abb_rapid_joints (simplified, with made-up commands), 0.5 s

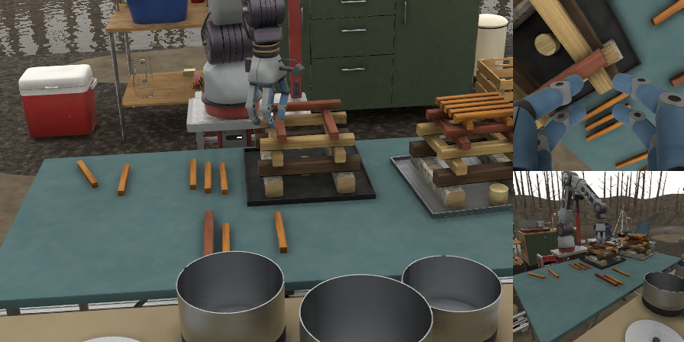R joints -11 11 122 0 47 43, 710 84 189, -1 0 -100, 85 -53 -1, 29, tips 18 -22 146, 18 22 147, -18 23 146, -18 -22 147. Torso joints 357. Base. Camera 2272 8 820, -90 2 -44, 5 100 -4
MoveAbsJ [-11.4,10.5,122.4,0.3,47.3,43.0], v10, fine, tool0;
g_MoveTo 28.7;
Set_thumb [18.4,-22.5,146.5];
Set_index [18.4,22.3,146.6];
Set_middle [-18.4,22.8,146.5];
Set_ring [-18.4,-22.3,146.6];
Set_torso [357.1];
Set_base [0.0,0.0,0.0];

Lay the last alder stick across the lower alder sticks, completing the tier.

MoveAbsJ [-2.4,21.4,110.1,0.2,48.6,56.5], v300, fine, tool0;
g_MoveTo 29.1;
Set_thumb [18.4,-23.0,146.4];
Set_index [18.4,22.1,146.7];
Set_middle [-18.4,23.2,146.5];
Set_ring [-18.4,-22.2,146.7];
Set_base [0.0,0.2,0.0];
